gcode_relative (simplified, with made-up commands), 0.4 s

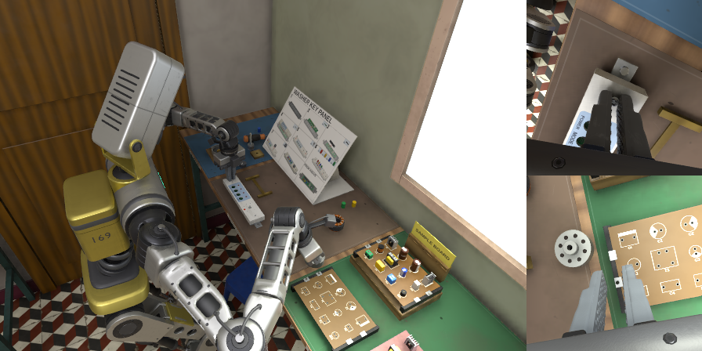R 427 -311 134, 43 0 -90, 0 -100 0, 17. L 390 204 42, 0 0 -100, 98 22 0, 7. Base. Camera 27 -795 932, 34 69 -64, 90 -45 0

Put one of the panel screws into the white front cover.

T2 G91 G1 X0.0 Y0.0 Z0.0 A-0.1 B0.1 C-14.7 S0.2
